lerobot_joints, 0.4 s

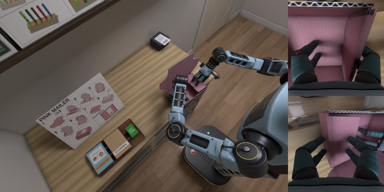R joints 18 36 -29 112 57 -86 -41, 437 -126 870, 12 42 -90, 14 89 44, 55, tips 19 -35 131, 19 35 131, -19 35 131, -19 -35 131. L joints 55 17 -73 81 54 -91 -42, 473 56 819, 1 5 -100, 18 98 5, 84, tips 18 49 131, 19 -50 131, -19 -50 131, -19 49 131. Torso joints 719. Base. Camera 255 477 1774, 37 -27 -89, -71 -70 -8
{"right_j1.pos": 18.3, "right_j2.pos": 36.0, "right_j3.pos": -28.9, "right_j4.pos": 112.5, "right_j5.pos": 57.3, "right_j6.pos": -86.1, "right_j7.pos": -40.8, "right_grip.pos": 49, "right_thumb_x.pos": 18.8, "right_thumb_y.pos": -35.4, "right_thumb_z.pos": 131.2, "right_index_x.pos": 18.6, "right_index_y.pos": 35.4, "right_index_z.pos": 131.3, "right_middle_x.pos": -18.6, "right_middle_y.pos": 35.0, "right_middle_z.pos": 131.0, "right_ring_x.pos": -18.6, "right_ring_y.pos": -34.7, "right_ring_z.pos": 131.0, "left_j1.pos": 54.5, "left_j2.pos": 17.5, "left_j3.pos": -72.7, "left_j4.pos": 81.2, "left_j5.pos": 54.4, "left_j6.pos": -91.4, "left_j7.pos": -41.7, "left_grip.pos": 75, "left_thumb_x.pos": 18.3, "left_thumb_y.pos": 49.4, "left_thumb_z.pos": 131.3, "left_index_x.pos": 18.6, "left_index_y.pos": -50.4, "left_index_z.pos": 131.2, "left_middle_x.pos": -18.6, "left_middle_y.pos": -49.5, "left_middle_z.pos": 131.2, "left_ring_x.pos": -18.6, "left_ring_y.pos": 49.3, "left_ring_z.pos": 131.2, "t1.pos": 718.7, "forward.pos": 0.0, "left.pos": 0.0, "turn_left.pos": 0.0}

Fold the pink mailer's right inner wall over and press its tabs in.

{"right_j1.pos": 23.0, "right_j2.pos": 33.9, "right_j3.pos": -34.0, "right_j4.pos": 110.9, "right_j5.pos": 52.1, "right_j6.pos": -91.3, "right_j7.pos": -37.0, "right_grip.pos": 50, "right_thumb_x.pos": 18.8, "right_thumb_y.pos": -35.5, "right_thumb_z.pos": 131.2, "right_index_x.pos": 18.6, "right_index_y.pos": 35.8, "right_index_z.pos": 131.3, "right_middle_x.pos": -18.6, "right_middle_y.pos": 35.8, "right_middle_z.pos": 131.0, "right_ring_x.pos": -18.6, "right_ring_y.pos": -34.6, "right_ring_z.pos": 131.0, "left_j1.pos": 54.6, "left_j2.pos": 15.6, "left_j3.pos": -74.3, "left_j4.pos": 78.5, "left_j5.pos": 53.1, "left_j6.pos": -91.8, "left_j7.pos": -41.4, "left_grip.pos": 61, "left_thumb_x.pos": 18.3, "left_thumb_y.pos": 49.5, "left_thumb_z.pos": 130.5, "left_index_x.pos": 18.6, "left_index_y.pos": -46.0, "left_index_z.pos": 131.2, "left_middle_x.pos": -18.6, "left_middle_y.pos": -59.9, "left_middle_z.pos": 130.1, "left_ring_x.pos": -18.6, "left_ring_y.pos": 48.9, "left_ring_z.pos": 131.0, "t1.pos": 717.8, "forward.pos": 0.0, "left.pos": 0.0, "turn_left.pos": 0.0}
